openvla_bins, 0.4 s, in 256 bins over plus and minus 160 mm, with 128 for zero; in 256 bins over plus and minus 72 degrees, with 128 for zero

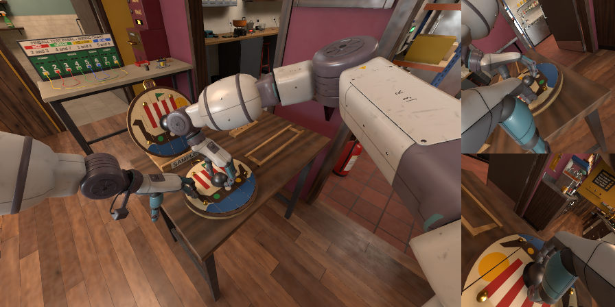R -42 87 682, -1 76 65, 86 33 -38, 58, tips 21 19 153, 30 98 155, 6 97 155. L -188 173 596, 3 73 68, -78 44 -44, 119, tips 21 14 152, 30 -130 154, 6 -130 155. Base. Head -23 41. Camera 1380, 0 -76 -65

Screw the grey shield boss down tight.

128 128 128 128 129 129 106 128 132 128 128 124 127 128 123 128 128 128 128 128 128 128 255 128 128 128 128 128 128 128 128 128 128 128 128 128 128
